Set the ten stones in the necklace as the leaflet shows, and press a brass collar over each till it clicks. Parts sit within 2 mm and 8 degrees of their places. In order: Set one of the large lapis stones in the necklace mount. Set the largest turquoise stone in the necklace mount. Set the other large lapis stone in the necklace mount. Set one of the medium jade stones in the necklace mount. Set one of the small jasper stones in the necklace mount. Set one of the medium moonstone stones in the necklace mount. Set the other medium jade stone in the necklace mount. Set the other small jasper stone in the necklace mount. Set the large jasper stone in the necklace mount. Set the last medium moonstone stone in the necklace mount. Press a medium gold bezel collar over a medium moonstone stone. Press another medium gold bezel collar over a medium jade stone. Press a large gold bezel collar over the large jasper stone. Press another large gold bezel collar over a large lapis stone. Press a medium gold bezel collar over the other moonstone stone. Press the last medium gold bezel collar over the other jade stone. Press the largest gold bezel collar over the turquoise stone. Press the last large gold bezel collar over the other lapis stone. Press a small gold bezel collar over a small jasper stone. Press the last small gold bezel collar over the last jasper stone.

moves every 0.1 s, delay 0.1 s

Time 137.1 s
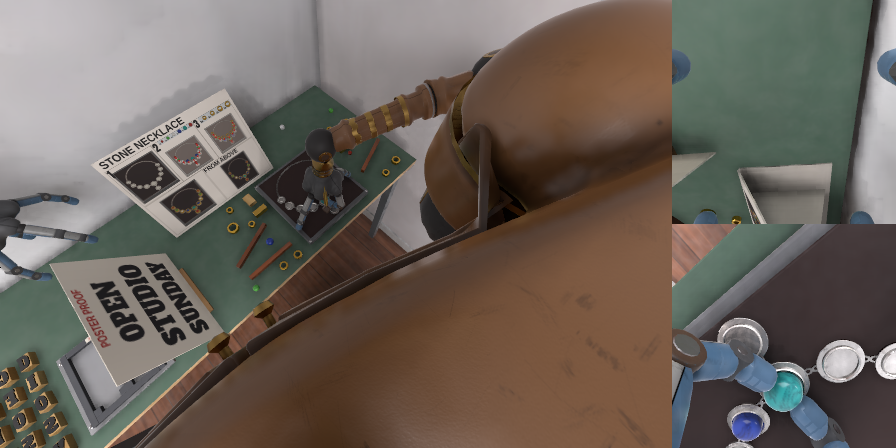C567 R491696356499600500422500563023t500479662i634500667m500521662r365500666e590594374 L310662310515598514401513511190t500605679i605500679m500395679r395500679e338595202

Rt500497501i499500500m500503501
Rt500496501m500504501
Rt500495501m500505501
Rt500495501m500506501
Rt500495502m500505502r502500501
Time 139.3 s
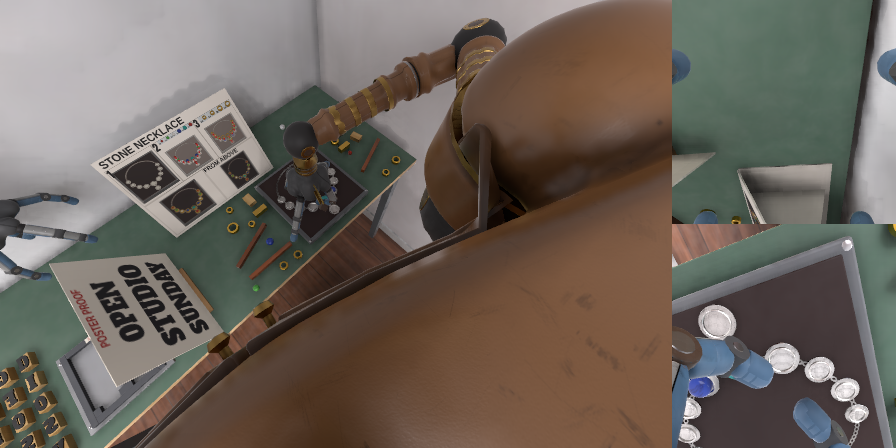C567 R480682347500600500405500531030t500475663i645500658m500525662r355500658e575585383 L311662309515598514402513511190t500605679i605500679m500395679r395500679e338594202

R483499486500484500500
R484500486500484500500
R485500486500483501500
R484500486499483501500e472494505
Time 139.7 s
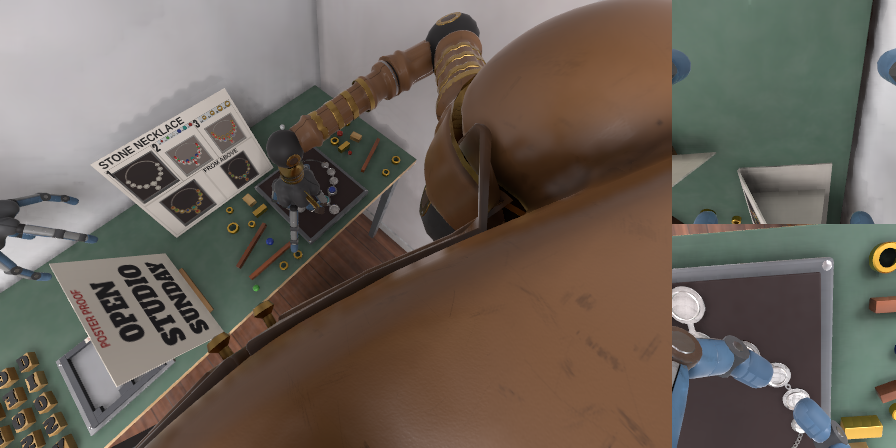C567 R472682341501600500400501505031t500475663i645500658m500525662r354500657e561584386 L311661309515598514401513511190t500605679i605500679m500395679r395500679e338594202

R484500486499483500500e470496504
R485501486500483500500e471498503
R485502486500484501500
R484503487500484501500
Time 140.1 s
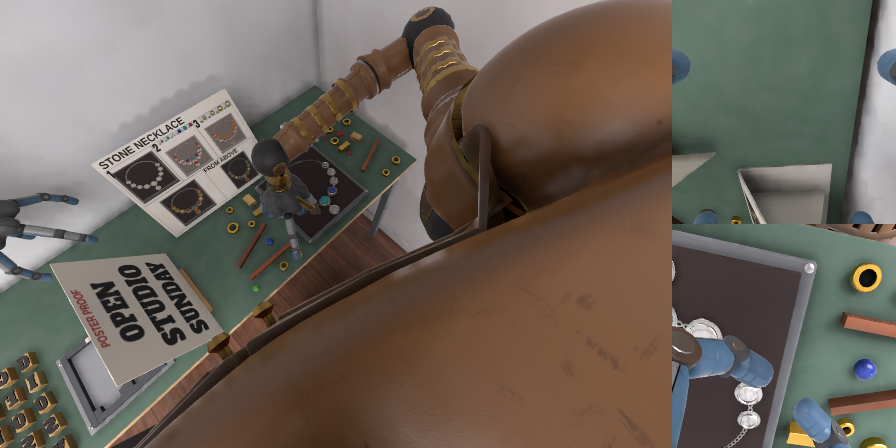C567 R465683335500600500402500478031t500475663i645500658m500525662r354500657e549583388 L311662309515598514401513511190t500605679i605500679m500395679r395500679e338595202

R484505486500483500500
R484507485500483500500
R483510485500483500500
R482512485500483501500
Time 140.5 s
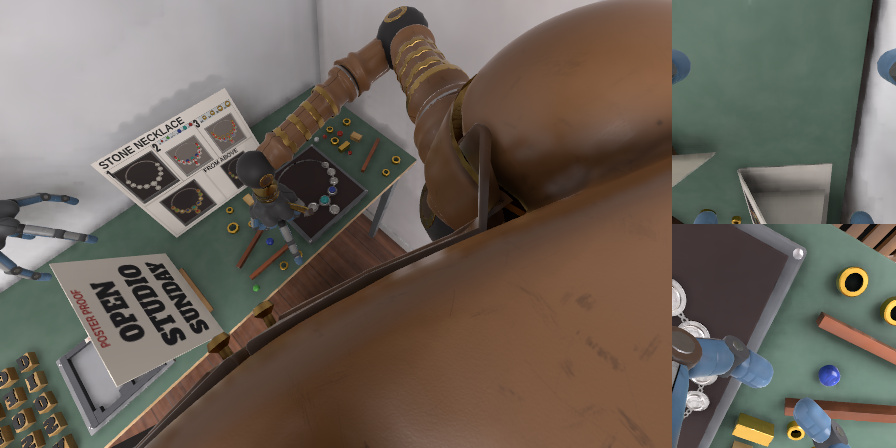C567 R458685329501600500410500456031t500475663i645500658m500525662r354500657e536583388 L311661309515598514401513511190t500605679i605500679m500395679r395500679e338594202

R481513485500484501500e468503495
R481514484500485500500
R485513487500489500500
R491509491500494501500
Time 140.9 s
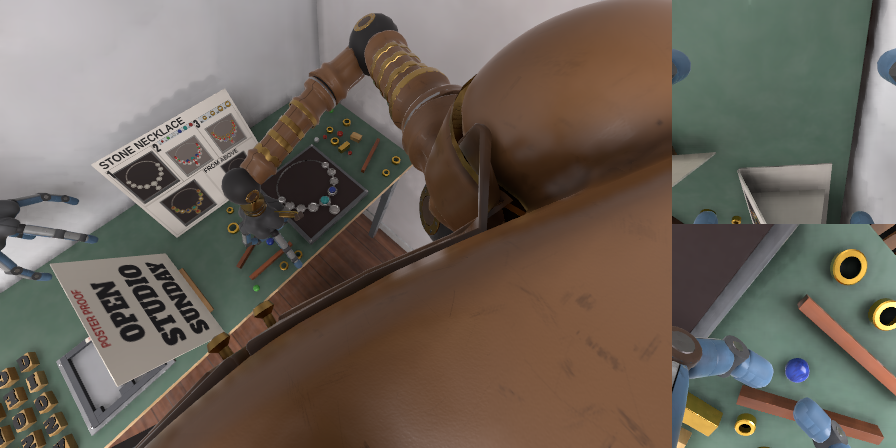C567 R448691322501600500426501432031t500475663i645500658m500525662r354500657e521585386 L311662309515598514401513511190t500605679i605500679m500395679r395500679e338595202

R496504496500497501500
hold
hold
hold
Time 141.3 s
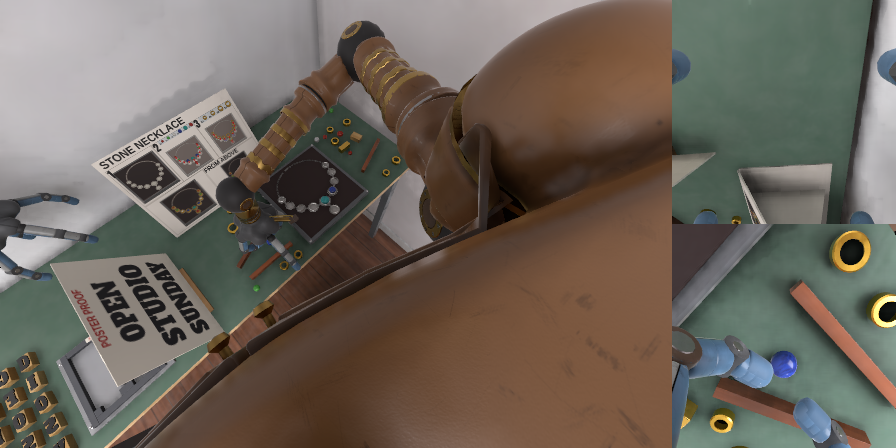C567 R445694320501600500431501428031t500475663i645500658m500525662r354500657e517587385 L311662309515598514402513511190t500605679i605500679m500395679r395500679e339595202

R501505499
R502511499
R502514500
R502514500
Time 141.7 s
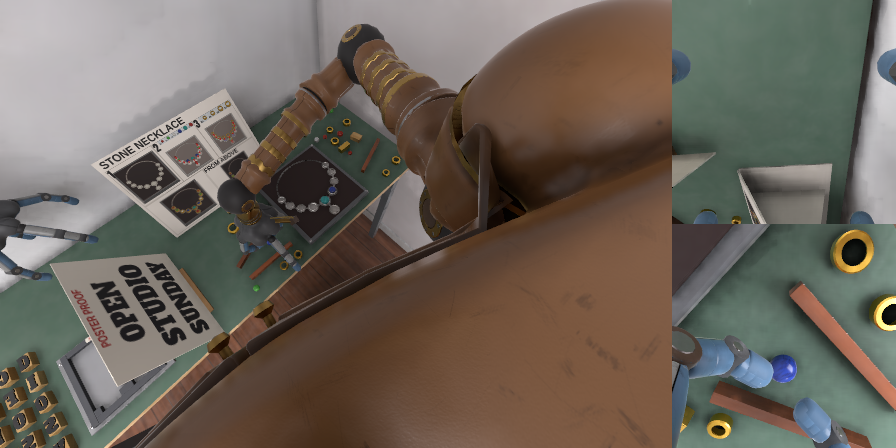C567 R445697319501600500431500428031t500475663i645500658m500525662r354500657e517589385 L311662309515598514402513511190t500605679i605500679m500395679r395500679e338595202

R502513500
R502511500
R501507500
R501504500
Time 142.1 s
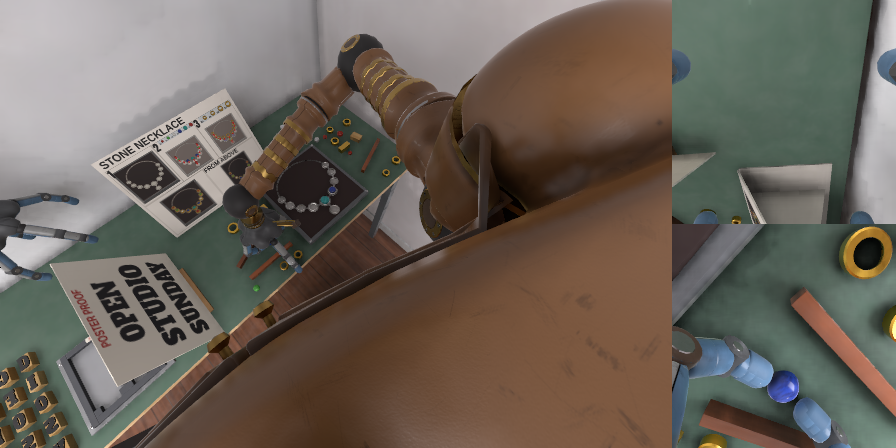C567 R445703319501600500431500428031t500475663i645500658m500525662r354500657e517593383 L311662309515598514402513511190t500605679i605500679m500395679r395500679e338595202

R501502500
hold
Rt500502501m500498501
Rt500504501m500496501
Rt500504501
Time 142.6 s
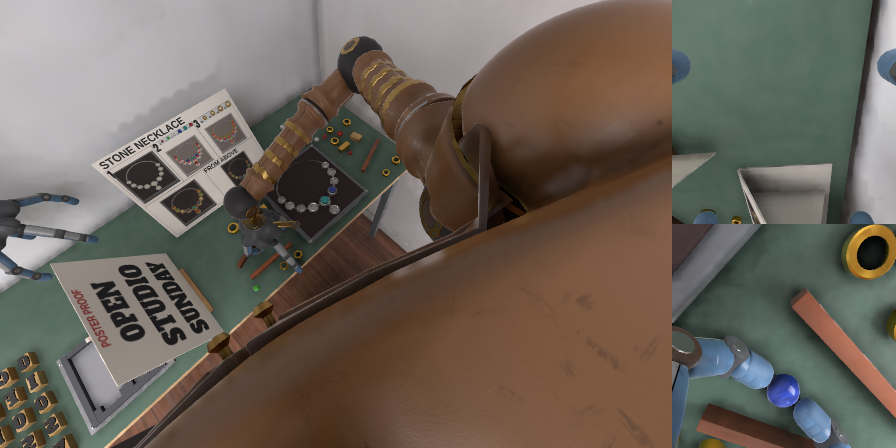C567 R445704320501600500431500428029t500476662i645500658m500525662r354500657e517593383 L311662309515598514402513511190t500605679i605500679m500395679r395500679e338595202

Rt500504500m500496500
Rt500504500m500496500
Rt500504501m500496501
Rt500500499m500499500r501500501
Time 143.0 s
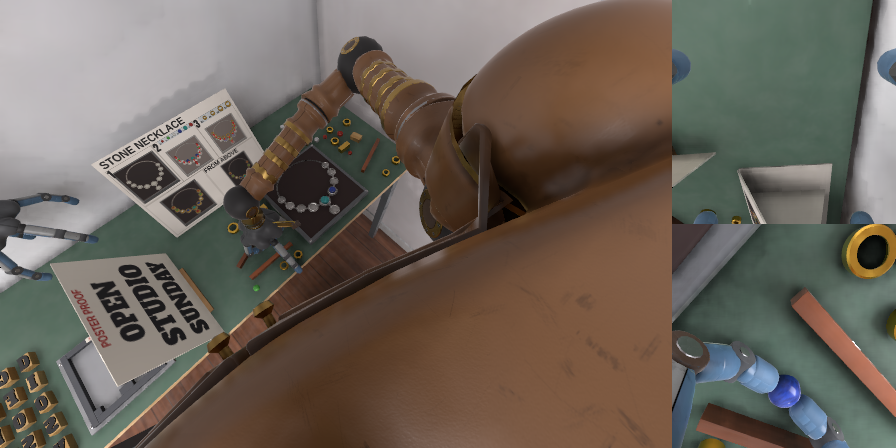C567 R445704320501600500431500428019t500481662i645500658m500520662r354500657e517593383 L311662310515598514402513511190t500605679i605500679m500395679r395500679e338595202

R502502500t500501498i497500502m500496497r505500504
Ri493500506r507500506
Rt500503499i492500507m500496498r508500506
Ri494500504r508500506
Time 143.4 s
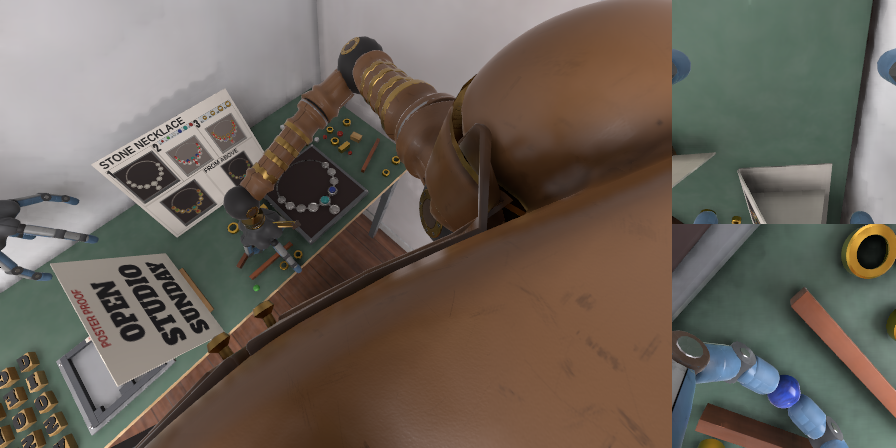C567 R445704320500600500431500428018t500481662i640500663m500519662r358500661e517594383 L311662310515598514402513511190t500605679i605500679m500395679r395500679e338595202

Ri494500504r508500506
hold
R501500500t500503498i492500506m501494497r508500506
R502494500t500506496m501490494
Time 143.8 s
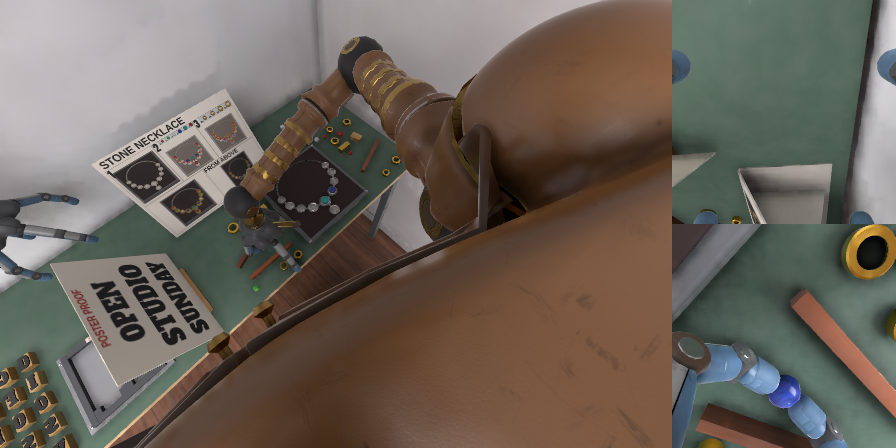C567 R445704320500600500431500428018t500482662i638500664m500519662r361500663e517593383 L311662310515598514402513511190t500605679i605500679m500395679r395500679e338595202

R502486500t500508494i492500506m500487491r508500506e499489503
R502474501500497500500i493500504r508500505
R505466502500494500500t500508494i496500503m500487491r508500505
R512468508500490500500i496500502m500488492r507500504
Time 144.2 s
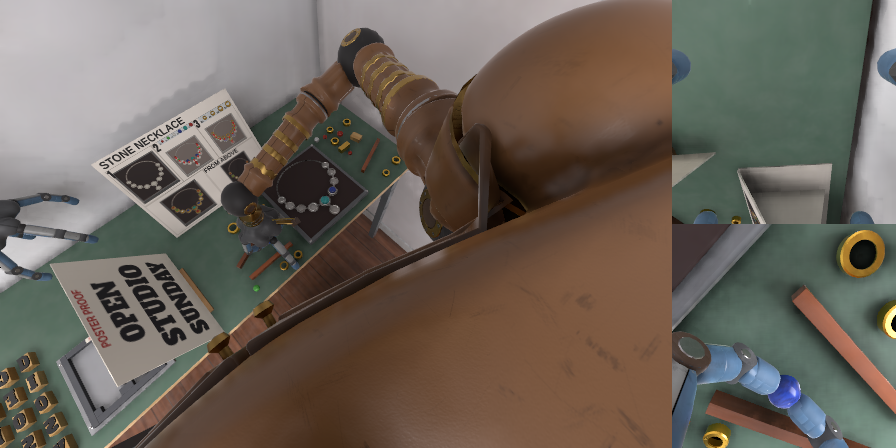C567 R445697320500600500432500427017t500482662i629500671m500518662r370500670e517589385 L311662309515598514402514511190t500605679i605500679m500395679r395500679e338595202

R518474514500486500500i496500502r507500504
R522483517500484500500i499500500
R523490517500483500500i497500502r504500502e521475507
R522495517499484500500i495500502r503500501e520477505
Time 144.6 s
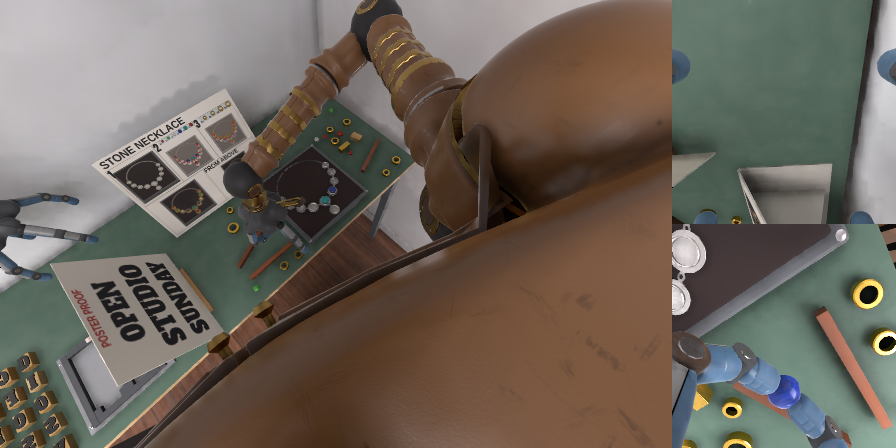C567 R452686325500600500448500415017t500482662i624500673m500518662r378500675e525577389 L311662309515598514402514511190t500605679i605500679m500395679r395500679e338595202

R521497517500484499500
R521498516500484499500i498500501r503500501
R521499516500484500500i496500502r503500501
R522501517500484500500
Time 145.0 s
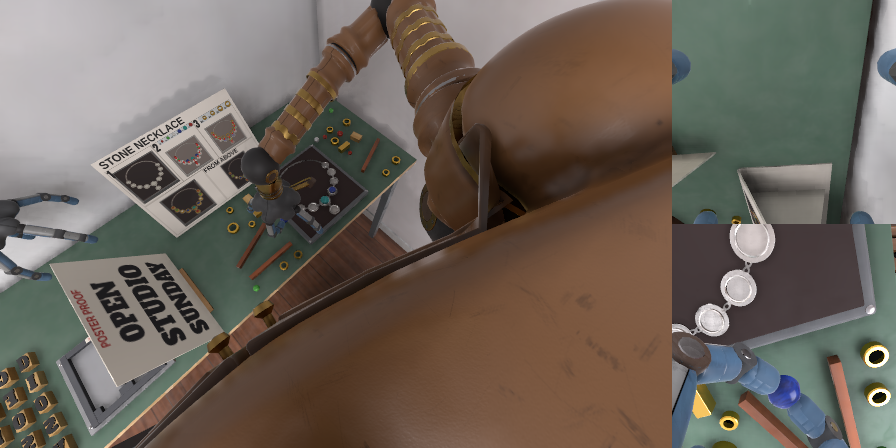C567 R460684332500600500469500405017t500482662i620500675m500518662r381500676e534567390 L311662309515598514402513511190t500605679i605500679m500395679r395500679e338595201

R522502517500484500500i497500501
R522505518500484500500
R523507519500484500500
R524508520500485500500e517486499
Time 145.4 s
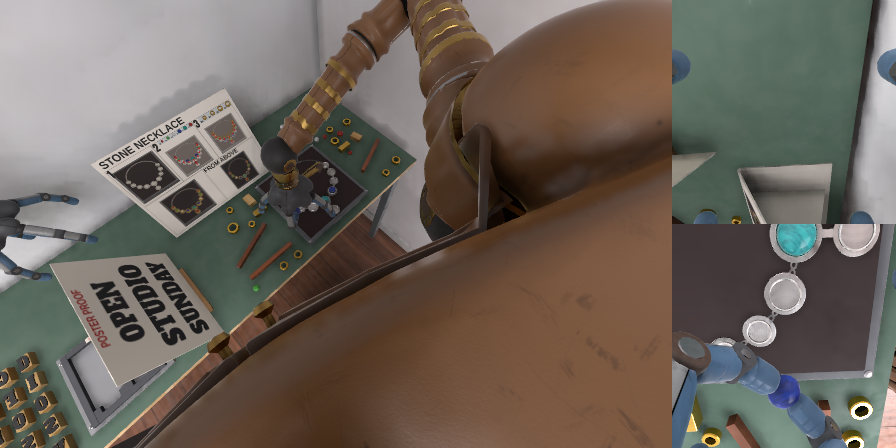C567 R470685340500600500497500400017t500482662i616500677m500518662r384500677e543560391 L311662309515598514402513511190t500605679i605500679m500395679r395500679e338595202

R524507520500486500500e517484499
R520505515500490500500
R513504510500495500500
R507502505
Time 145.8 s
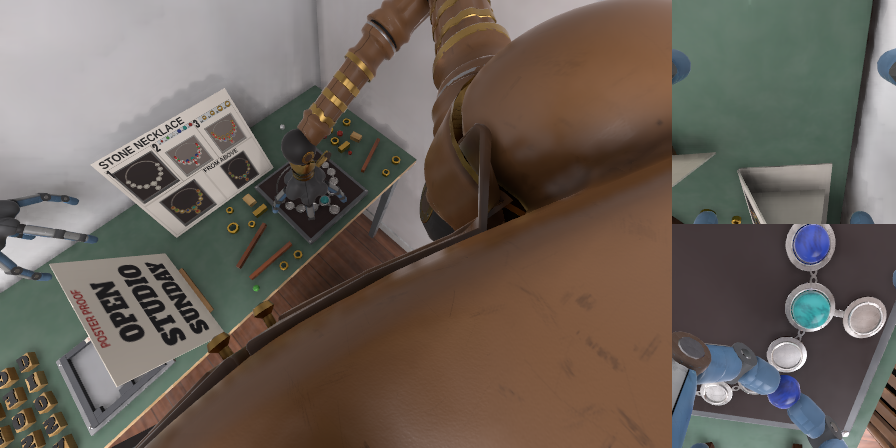C567 R480689348500600500518500402017t500482662i616500677m500518662r384500677e551554390 L311662309515598514402513511190t500605679i605500679m500395679r395500679e338595201

hold
hold
hold
R501502499t500507496i499500500m501491495
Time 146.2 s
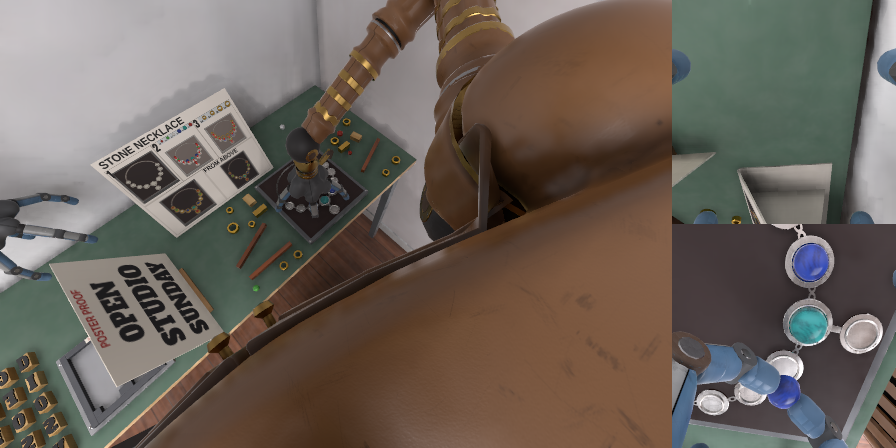C567 R481689350500600500519500402017t500482662i616500677m500518662r384500677e553554390 L311662309515598514402513511190t500605679i605500679m500395679r395500679e338595202

R501504499t500505497m501493496
R500505499t500504497m500495497
R500506499t500503498m500496498
R501506500i502500499r498500499
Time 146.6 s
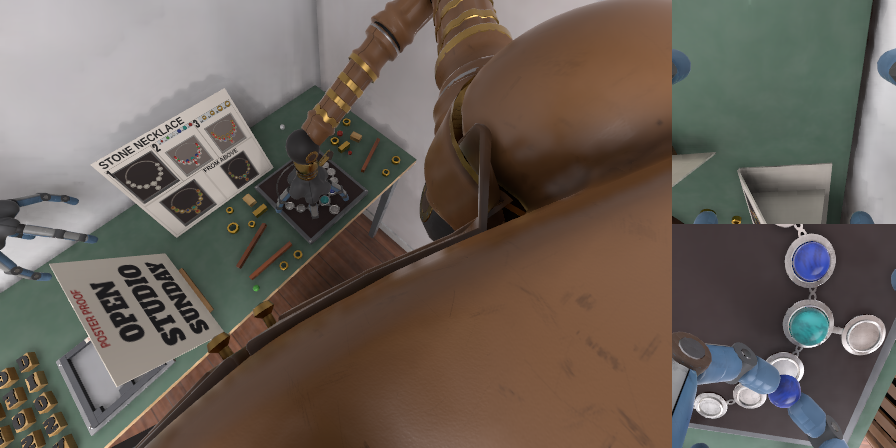C567 R481691350500600500519500402017t500482662i615500677m500518662r384500677e552556390 L311661309515598514401513511190t500605679i605500679m500395679r395500679e338595201

R501505500t500502498i505500498m500497498r496500498
R501505499i507500497r493500497
R501505499t500502499i508500496m500497498r492500496
R501504499i507500496r493500496
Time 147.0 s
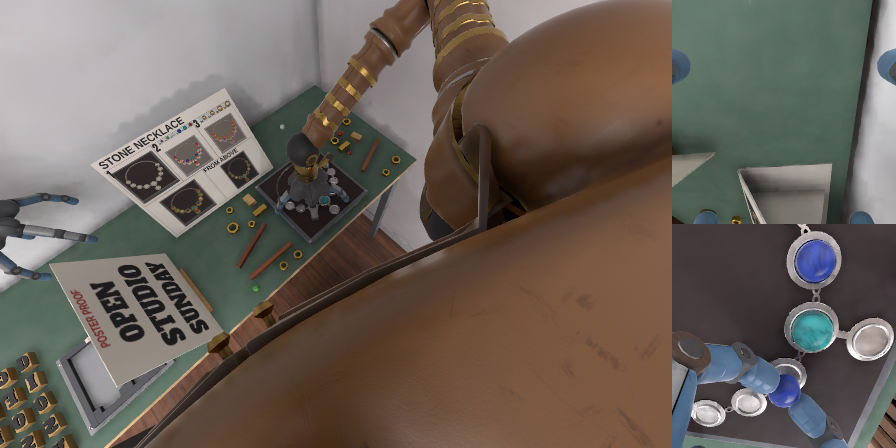C567 R481693350500600500519500402018t500481662i619500676m500519663r382500676e552558390 L311662309515598514401513511190t500605679i605500679m500395679r395500679e338595201

R501502500i507500496r494500496
R502501500i506500497m500498499r495500497
Ri505500497r495500498
Rr496500498
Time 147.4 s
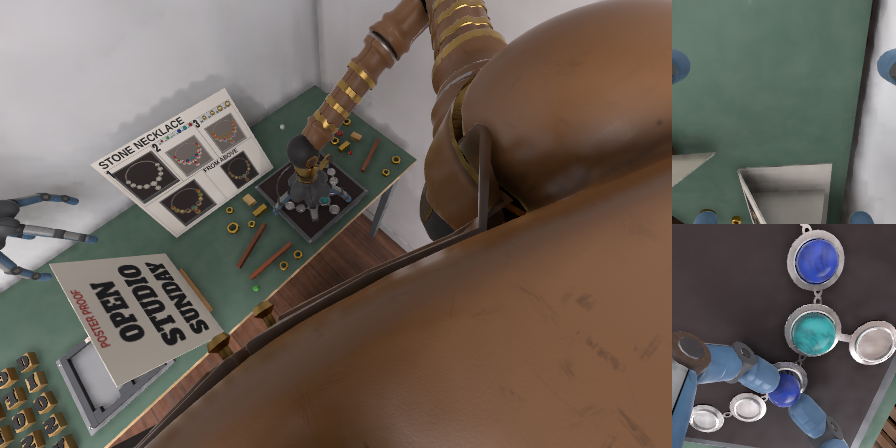C567 R481695350500600500519500402018t500481663i629500670m500519663r372500670e552559390 L311662309515598514402513511190t500605679i605500679m500395679r395500679e338595201

Ri502500499
R501499500500499500500i502500499r499500499
R501500500t500501499i502500499r498500499
R501501500i502500499r498500498
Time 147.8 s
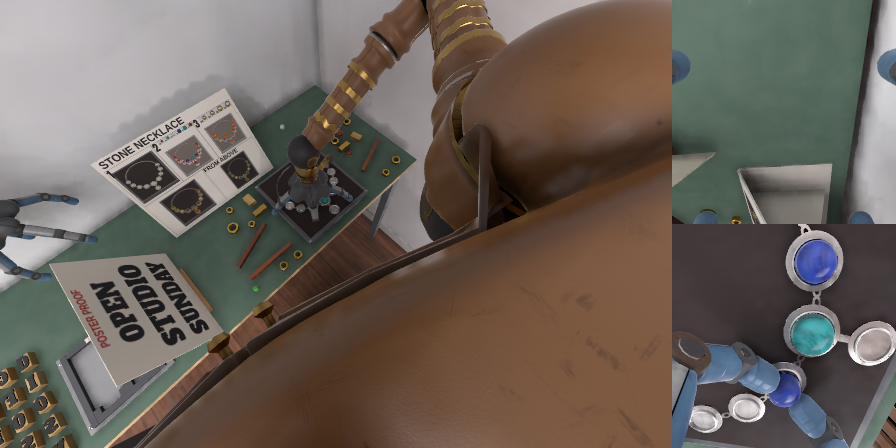C567 R481695350500600500520500402018t500482663i632500668m500519663r368500669e552559390 L311661309515598514401513511190t500605679i605500679m500395679r395500679e338595201

R501502499i502500499r498500499
R501502499i501500499r498500499
R501502500i502500498r498500499
R501502500m500498499
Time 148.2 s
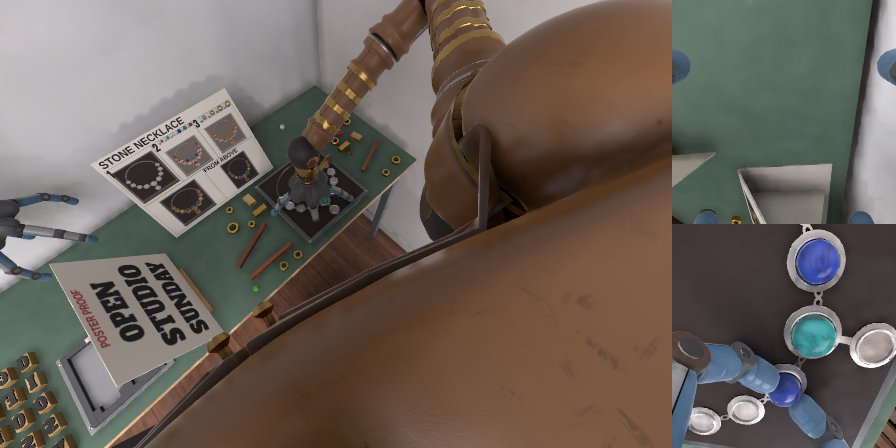C567 R481696350500600499520499402019t500481663i635500667m500519663r366500667e552560390 L311662309515598514402513511190t500605679i605500679m500395679r395500679e338595201

Rt500501500i501500500m500499500r501500500
Rt500499501i499500501m500501501
Rt500498501m500502501
Rt500497501m500503501
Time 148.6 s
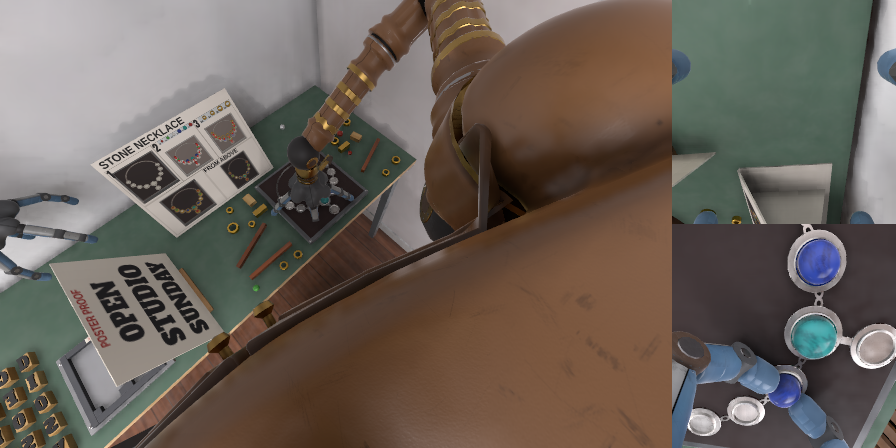C567 R481696350500600500520500402018t500481662i636500666m500519662r366500667e552560390 L311662309515598514401513511190t500605679i605500679m500395679r395500679e338595202

Rt500496501m500504501
Rt500496500m500505501
Rm500506502
Rm500506502
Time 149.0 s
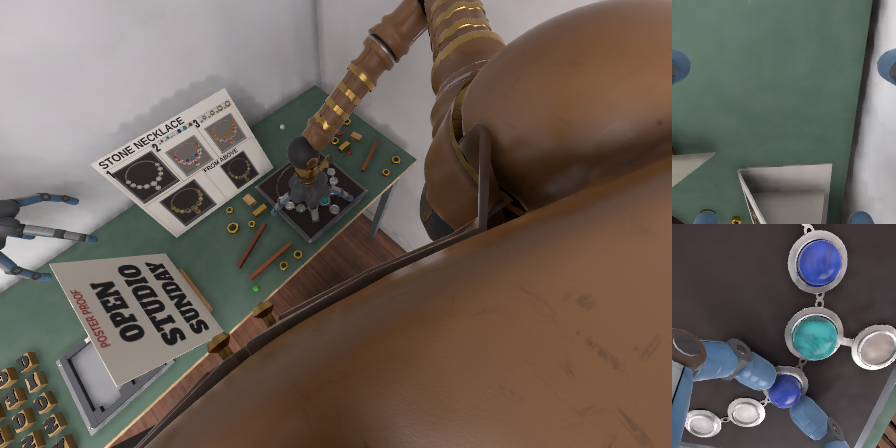C567 R481696350500600499520499402024t500477663i635500667m500521661r366500667e552560390 L311662309515598514402513511190t500605679i605500679m500395679r395500679e338595202

hold
Rm500500501
Rm500498500
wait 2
R501491500i511500491m500499499r488500491
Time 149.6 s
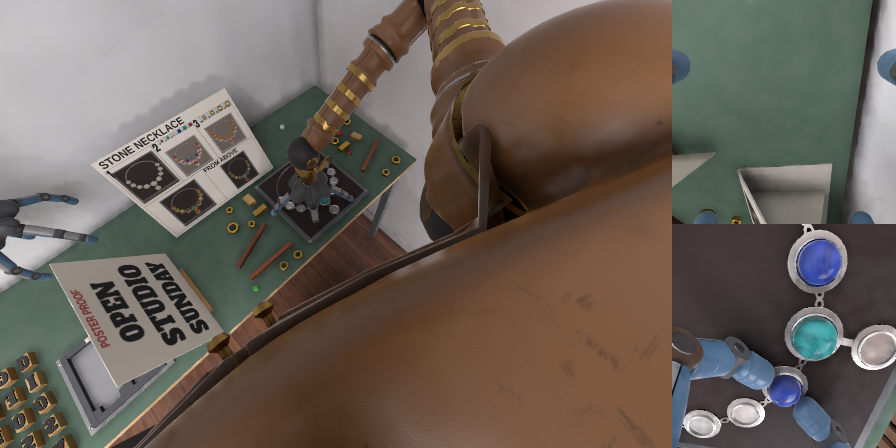C567 R481697350500600500520500402029t500476662i635500667m500524663r366500667e551560390 L311661309515598514402513511190t500605679i605500679m500395679r395500679e338595202

R501482498t500502499i510500492m500495497r490500492
R497475492500496501500t500505497i502500499m500491494r499500499
R492473484500491501500t500508495i493500506m500487492r508500506
R485477475500487500500t500499502i503500497m500503503r496500497e470483500
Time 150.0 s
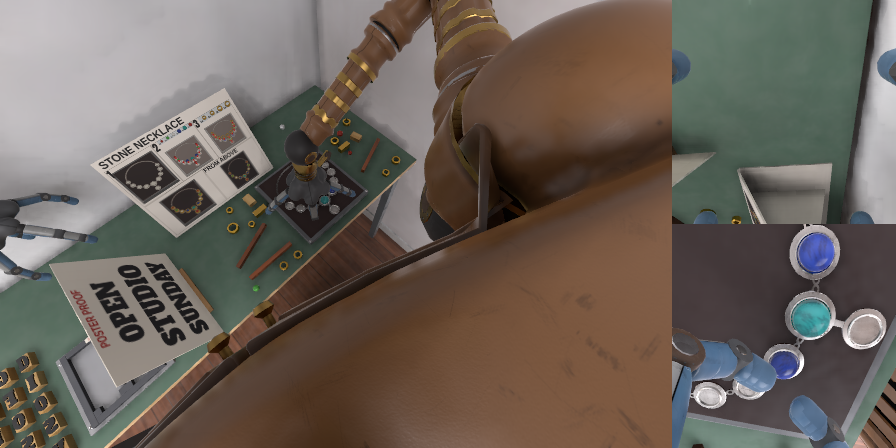C567 R479688348499600500524500403019t500479660i642500661m500518659r359500662e552555390 L311661309515598514401513511190t500605679i605500679m500395679r395500679e338595201

R481484466500484499500t500496503m500507505
R479490464500482500500i505500496
R480495466500482500500i505500496
R482497468500483500500i505500496
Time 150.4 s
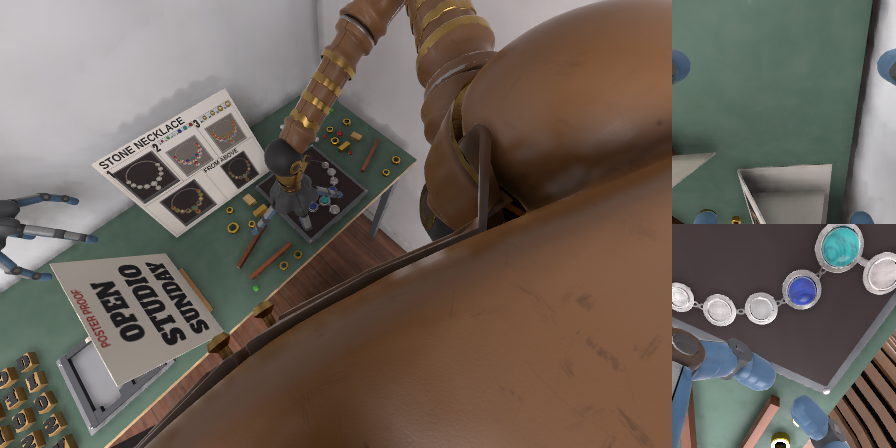C567 R471682334500600500548500412025t500477662i643500661m500522662r354500658e537551390 L311662309515598514402514511190t500605679i605500679m500395679r395500679e338595202

R484498470500483500500i502500498
R484500471499483501500
R484500471499483501500e461501491
R484500472500483500500e460501490
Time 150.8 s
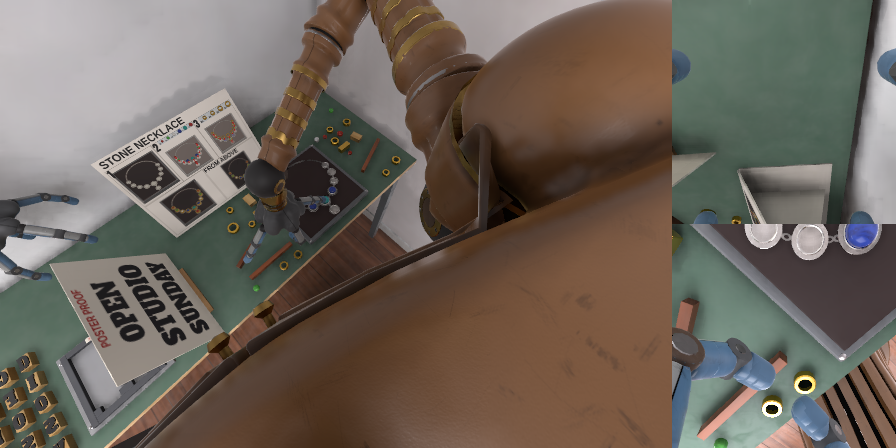C567 R463681320499600500570500428026t500477662i645500658m500523663r354500658e519553388 L311662309515598514401513511190t500605679i605500679m500395679r395500679e338595202

R484500472500482500500e463504489
R484502471500482500500e462505487
R484504471500483501500e463505486
R484506471500483501500
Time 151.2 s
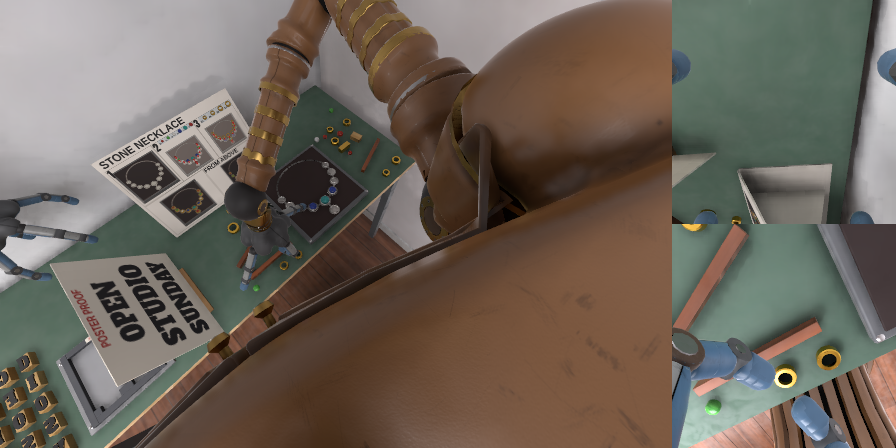C567 R455682307500600500587500450026t500477662i646500658m500523663r354500658e501554383 L311662309515598514402513511190t500605679i605500679m500395679r395500679e338595202

R483508470500483500500
R482511468499483500500
R481514467499483501500
R481516467500485501500
